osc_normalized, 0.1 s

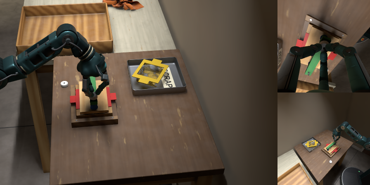R 490 -200 135, 1 0 -100, -78 62 -1, 11, tips 0 -14 152, 12 7 152, -12 7 152. Base. Camera -142 -1124 1061, 52 56 -64, 75 -66 2

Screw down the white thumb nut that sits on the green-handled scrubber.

[0.001, 0.004, -0.002, 0.000, -0.001, -0.351, 0.84, 0.000, 0.000, 0.000, 0.000, 0.000, 0.000, 0.000, 0.000, 0.000, 0.000, 0.000, 0.000]
